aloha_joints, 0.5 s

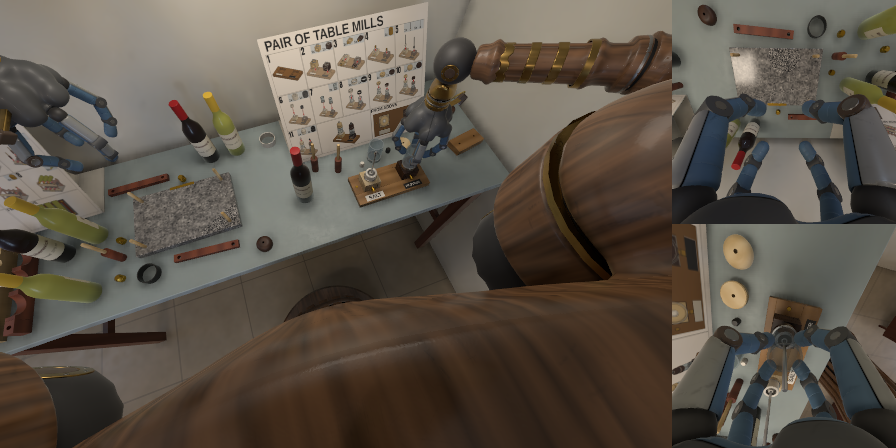R joints 83 92 -107 128 81 -75 -102, 485 -422 987, 0 0 -100, -85 53 0, 45, tips 0 -32 179, 34 0 179, 0 33 179, -31 0 178. L joints 66 94 -80 114 98 -97 4, 602 351 1188, 0 0 -100, -72 70 0, 76, tips 0 48 179, 48 0 179, 0 -48 179, -48 0 179. Torso joints 396. Base. Camera 90 -20 1616, 36 -13 -92, -34 -94 0
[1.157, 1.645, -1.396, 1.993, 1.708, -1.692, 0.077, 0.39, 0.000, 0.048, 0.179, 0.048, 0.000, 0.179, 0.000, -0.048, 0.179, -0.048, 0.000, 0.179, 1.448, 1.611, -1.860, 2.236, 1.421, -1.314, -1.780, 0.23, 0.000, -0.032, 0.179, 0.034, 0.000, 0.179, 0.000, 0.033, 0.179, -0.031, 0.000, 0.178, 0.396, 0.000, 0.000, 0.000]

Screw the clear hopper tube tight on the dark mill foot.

[1.158, 1.642, -1.400, 1.994, 1.704, -1.689, 0.077, 0.39, 0.000, 0.048, 0.179, 0.048, 0.000, 0.178, 0.000, -0.048, 0.179, -0.048, 0.000, 0.179, 1.467, 1.537, -1.823, 2.235, 1.387, -1.390, -0.841, 0.15, 0.000, -0.023, 0.176, 0.020, 0.001, 0.173, 0.000, 0.020, 0.174, -0.020, 0.000, 0.174, 0.399, 0.000, 0.000, 0.000]
